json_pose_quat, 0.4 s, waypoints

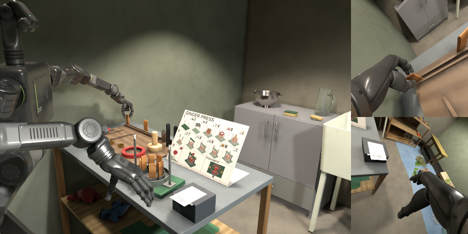R 400 -403 991, 0 0 -100, 99 -17 0, 96, tips 15 -12 123, 21 106 124, 4 106 125, -13 107 122, -28 104 102. L 355 796 886, 0 -1 -100, -82 -57 0, 22, tips 15 -28 125, 24 -65 125, 7 -65 125, -10 -41 66, -22 -39 59. Base. Camera 435 -1117 1434, 13 95 -28, 99 -13 1
{"right": {"position": [0.400, -0.403, 0.991], "rotation": [0.001, -0.765, -0.644, 0.000], "gripper": 0.096, "thumb": [0.015, -0.012, 0.123], "index": [0.021, 0.106, 0.124], "middle": [0.004, 0.106, 0.125], "ring": [-0.013, 0.107, 0.122], "little": [-0.028, 0.104, 0.102]}, "left": {"position": [0.355, 0.796, 0.886], "rotation": [0.002, 0.887, -0.461, 0.002], "gripper": 0.022, "thumb": [0.015, -0.028, 0.125], "index": [0.024, -0.065, 0.125], "middle": [0.007, -0.065, 0.125], "ring": [-0.010, -0.041, 0.066], "little": [-0.022, -0.039, 0.059]}, "base": [0.000, 0.000, 0.000]}

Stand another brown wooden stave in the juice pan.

{"left": {"gripper": 0.010, "thumb": [0.015, -0.034, 0.125], "index": [0.024, -0.059, 0.125], "middle": [0.007, -0.059, 0.125], "little": [-0.021, -0.039, 0.059]}}
